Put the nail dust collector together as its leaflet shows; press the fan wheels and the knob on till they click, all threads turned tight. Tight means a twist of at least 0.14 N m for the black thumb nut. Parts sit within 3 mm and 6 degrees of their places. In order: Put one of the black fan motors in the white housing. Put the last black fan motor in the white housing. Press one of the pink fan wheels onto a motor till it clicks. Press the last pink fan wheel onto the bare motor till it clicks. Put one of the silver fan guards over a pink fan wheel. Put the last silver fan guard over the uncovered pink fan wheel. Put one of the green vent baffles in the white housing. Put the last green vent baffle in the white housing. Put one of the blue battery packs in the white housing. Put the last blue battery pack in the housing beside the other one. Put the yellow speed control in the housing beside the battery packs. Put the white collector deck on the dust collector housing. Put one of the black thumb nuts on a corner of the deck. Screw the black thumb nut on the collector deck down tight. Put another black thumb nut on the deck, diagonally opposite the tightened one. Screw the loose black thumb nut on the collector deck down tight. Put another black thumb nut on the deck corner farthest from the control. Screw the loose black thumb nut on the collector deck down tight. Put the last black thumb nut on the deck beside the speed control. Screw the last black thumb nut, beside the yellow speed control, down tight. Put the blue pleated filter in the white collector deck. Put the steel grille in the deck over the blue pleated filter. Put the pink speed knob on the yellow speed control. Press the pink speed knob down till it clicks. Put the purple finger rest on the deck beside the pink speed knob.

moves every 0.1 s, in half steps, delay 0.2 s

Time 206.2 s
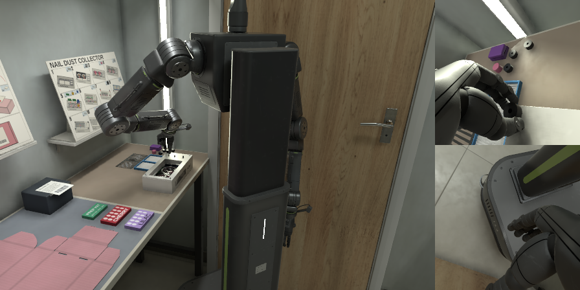C520 R588717551529582549458557429081t513490603i518589604m503590605r489590602l476588586e582596567 L448635595499600499533499406016t513475604i520448606m506446606r491466555l482467550e412573514

L501498496501628496500r500500497l501500498
L501496496501624496500l501500498
L499496498501606496500r500500498
L494494499502586499500m501508497r500500498l500500498
L491496502502570500500i499503499r500500498
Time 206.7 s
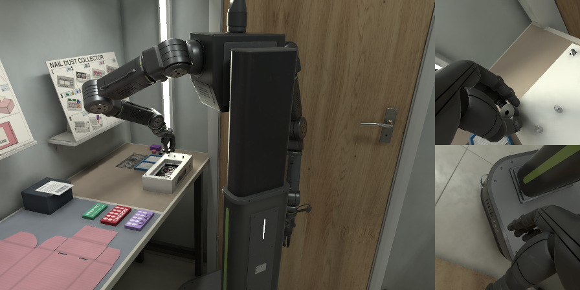C520 R587717551529582549458557429081t513490603i518589604m503590605r489590602l476588586e582596567 L448636594500600499447499415011t511473604i520451605m504447605r491466552l482467547e401552523

L493496502501564502500t502490497r500500498l500500498
L496496501500578500500i498505498r500499498
L498496500500600498500t498490497i498507497r500499498l500499498
L498496500499620496500r500499498e535544540
L500496500499630496500
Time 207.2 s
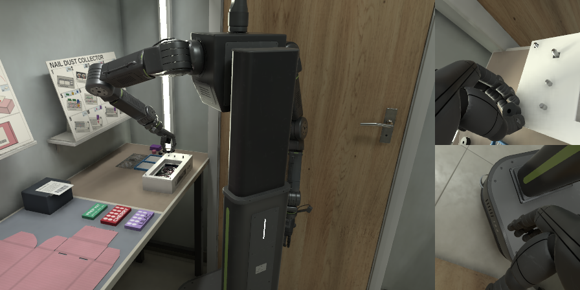C520 R588717551529582549458557429081t513490603i518589604m503590605r489590602l476588586e582596567 L447636595498600500410498456012t515473604i520449605m505447605r492466549l482466544e402548532

L502496500499632498500t497491497r500499499l500499499e556518588
L502496500499632498500
L502494500498602500500
L502496500498562500500
hold
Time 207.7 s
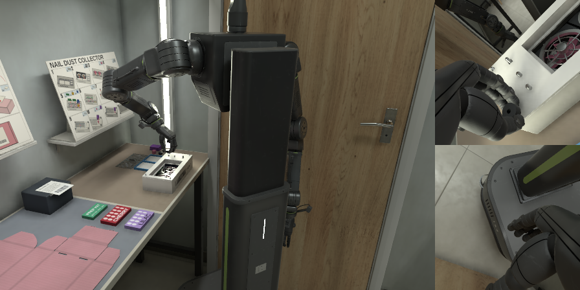C520 R587717551529582549458557429081t513490603i518589604m503590605r489590602l476588586e582596567 L447636595500600501409500542012t515473604i520449605m505447605r492465548l481465543e412552547

L502496499
Lt496490497r500499499
hold
Lt497494498i499504499m500505498
L504496499500498500500t500498500i500501500m500501500r500501500
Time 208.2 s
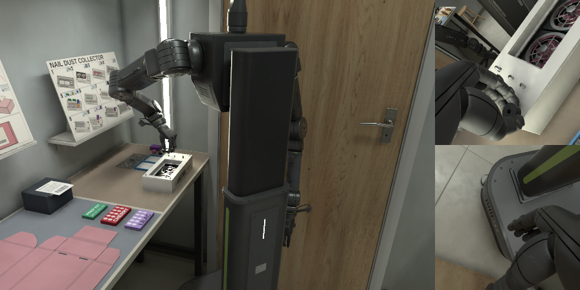C520 R587717551529582549458557429081t513490603i518589604m503590605r489590602l476588586e582596567 L447636595500600500415500553012t514473604i520449605m505447605r492464547l481465543e414553550

L504496499500482500500t501500500i500499500m500499500r500501501
L502496499500444500500t500501500i500499500m500499500e471498466
L503498497500406500500t499502499i500498499m500498499
L501498496500380500500t499502500i500498500m500497500
L501498494500370500500t500502500i500497500m500497500e445484414
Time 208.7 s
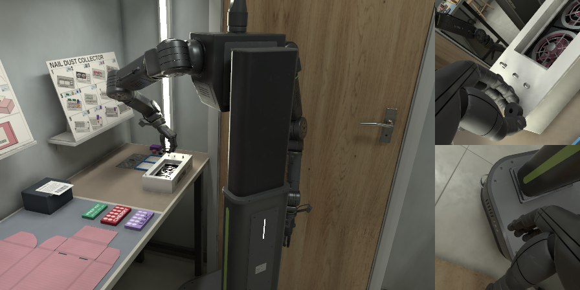C520 R588717551529582549458557429081t513490603i518589604m503590605r489590602l476588586e582596567 L447635595499600500405499530017t515476604i521447605m505446605r492465548l481465543e411552545

L499498496500366498500
L501498496500372498500t499501500i499498500r500500502l500500501e461456451
L503498497503394497500i499498500r500501504l501502504
L505496497503418497500t498501500r500501503l500501503e484448504
L509496496503436495500
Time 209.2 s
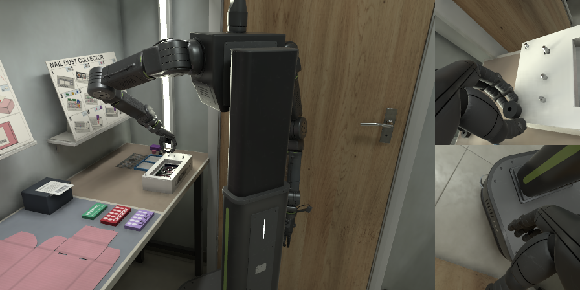C520 R587717551529582549458557429081t513490603i518589604m503590605r489590602l476588586e582596567 L446636595498600499414498450022t515477604i520444605m505443605r492465549l481465543e403548533

L511496497501442496500t499501500r500500502l500500501
L509498496501428496500l500500502
L502498499500402500500
L494498500501378502500r500500502
L489496503503366505500l500500501
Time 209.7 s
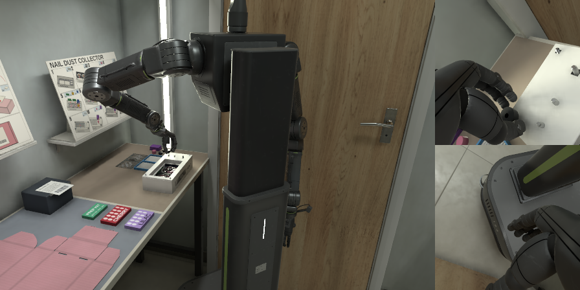C520 R587717551529582549458557429081t513490603i518589604m503590605r489590602l476588586e582596567 L449636594501600498455499411023t513478604i520442605m505443605r492466553l481466548e401553522

L489496503505362505500r500500502l501501502
L493496502503362503500
L498498500503388503500
L500498498501430502500
hold
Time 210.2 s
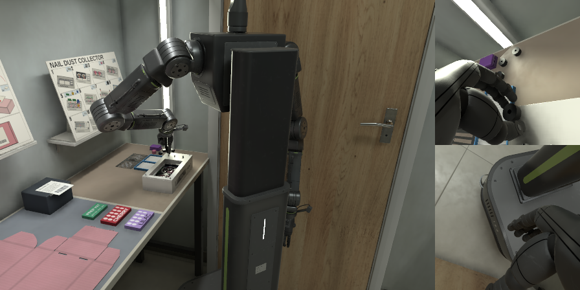C520 R588717551529582549458557429081t513490603i518589604m503590605r489590602l476588586e582596567 L448635595501600500544499410023t513479604i520442605m505443605r492466555l482467550e413575514

hold
hold
hold
L499500498500502500500t500498500i500503500m500504500
L499500498500504500500t500496500i500505500m500505500
L499500498500506500500i500505500m500505500
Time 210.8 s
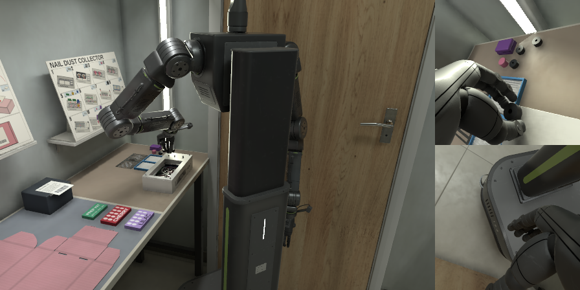C520 R588717551529582549458557429081t513490603i518589604m503590605r489590602l476588586e582596567 L448635595500600500556500417023t513478604i520442605m505443605r492466555l482467550e416577515

L500500498500508500500t500496500i500505500m500501500
L500500498500508500500t499497500i500505500
L500500498500514500500t500499500i500502500m500503499
L500500498500546500500t500494499i499503499m500506498r500500499l500500499e469468492
L501500496500586500500t501492497i499504498m500507497r500500497l500500498
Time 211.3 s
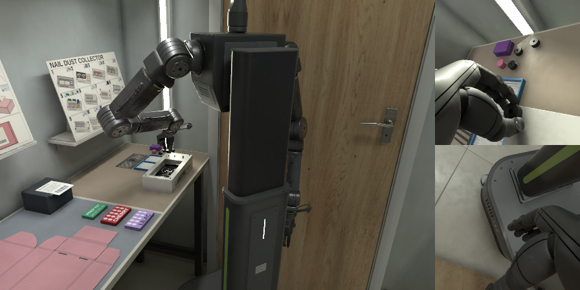C520 R588717551529582549458557429081t513490603i518589604m503590605r489590602l476588586e582596567 L447635595500600500552500415015t513475605i520448606m506446606r492466555l482467550e415576514

L499500496500614500500t500491497
L500500494500628498500t500490497i499505498l501500498e437408513
L501498494500628498500t500490497m499506498r500500498l501499498
L501498496501624496500t500490497i499506498m499507498r500500498
L499496498503608497500t501490497r500500498l500500498
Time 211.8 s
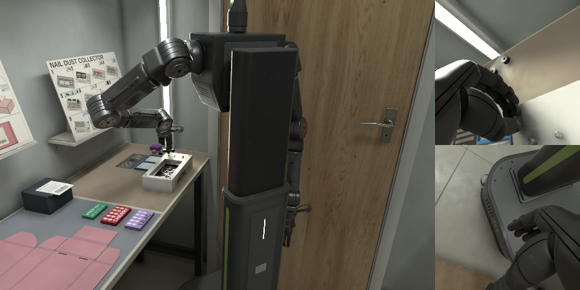C520 R587717551529582549458557429081t513490603i518589604m503590605r489590602l476588586e582596567 L447636595499600499488499401013t513473604i520449605m506447605r492466552l482467547e404562516

L494496500502588499500t503490497m500508497r500500498l500500498e486406589
L491496502502572500500i499503499r500500498e499456553
L493496502501572502500t502491497i499502499r500500498l500500498e509504523
L496496501500590500500t499491497i499505498r500499498l500499499
L498498501500610498500i499507498l500499499
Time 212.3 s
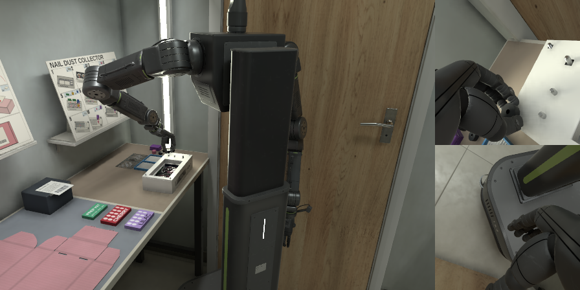C520 R588717551529582549458557429081t513490603i518589604m503590605r489590602l476588586e582596567 L447636595499600500427499432012t515472604i520448605m505447605r492466549l482466544e401547529

L500496500499624496500t497492498
L502496500499630496500t496492498r499499499l500499499e550522581
L502496500499632498500e558506599
L502496500499626498500
L502496500498590500500
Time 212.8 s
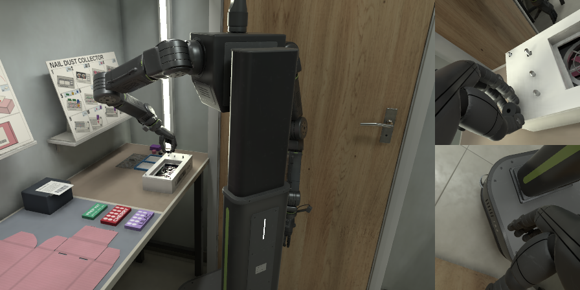C520 R588717551529582549458557429081t513490603i518589604m503590605r489590602l476588586e582596567 L447636595499600500400499506012t515472604i521449605m505447605r492465547l482465543e409553541

L502496500498550500500
hold
hold
hold
hold
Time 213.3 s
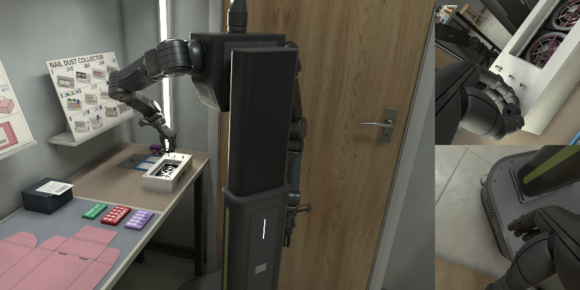C520 R587717551529582549458557429081t513490603i518589604m503590605r489590602l476588586e582596567 L447636595501600500415500552012t514473604i521449605m505447605r491464547l482465543e414553549

L502496500500498502500t498495498i499503499m500504499
L502496500500490500500t499500500i500501500m500501500
L502498499500454500500t500501500i500499500m500499500e476496471
L502498499500414500500t500502500i500499499m500498499
L501498496500384500500t500502500i500498500
L501498496500370500500t500503500i500497500m500497500e444488412
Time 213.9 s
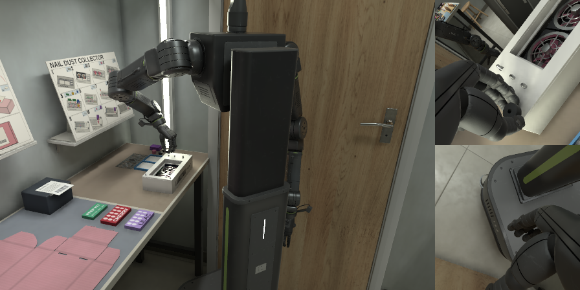C520 R588717551529582549458557429081t513490603i518589604m503590605r489590602l476588586e582596567 L447636595500600500409500540015t515474604i521447605m505446606r491464547l482465543e411553545

L501498496500366498500i500497500
L501498496500368498500e458460444
L503496497502386499500
L505494497503408497500t499500500i500499500r500500501l500500501e480454489
L509494496503426495500e488496472
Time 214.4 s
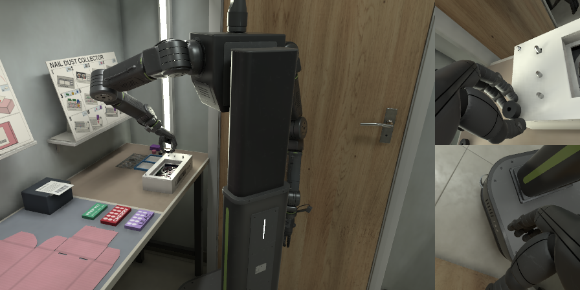C520 R587717551529582549458557429081t513490603i518589604m503590605r489590602l476588586e582596567 L446636595498600499408498461021t515477604i521444605m505443605r491464547l482465543e403549532

L511496497501432494500i499500500e495546437
L509498498501416496500t500501500r500500501l500500501e511596406
L502498500502392500500t499501500r500500501l501502504e531622394
L493498502503372503500r500501505l500501503
L489496503503364505500t499501500r500500504
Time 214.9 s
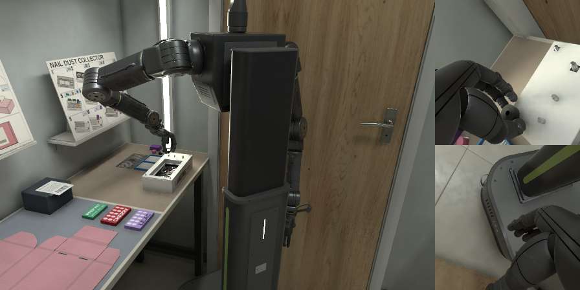C520 R587717551529582549458557429081t513490603i518589604m503590605r489590602l476588586e582596567 L449636594501600498452499412022t514478604i520443605m505443605r491465548l481465544e402556520

L491496504503362503500r500500503l501501503
L495496503503366503500r500500502e574588502
L498498500503400503500
L501498496501442504500r500500501l500500501
Lr500500501l500500501
